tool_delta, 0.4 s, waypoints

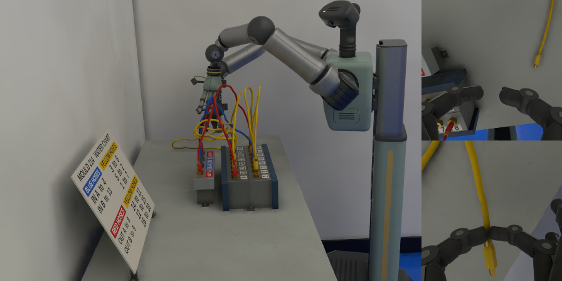R -5 674 2300, 0 100 1, -38 -1 92, 0, tips 0 -13 130, 23 77 145, 0 4 133, -23 77 145. L -19 504 2042, -9 100 -3, 31 5 95, 17, tips 0 18 129, 23 -102 129, 0 -17 131, -23 -102 130. Base. Camera 726, -2 30 95, 100 5 0

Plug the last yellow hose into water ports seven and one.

R500500500500500500500t500510494i500500500m500483488r500500501 L485540634499479501501t500501500i500500500m500501500r500499500 B500500500
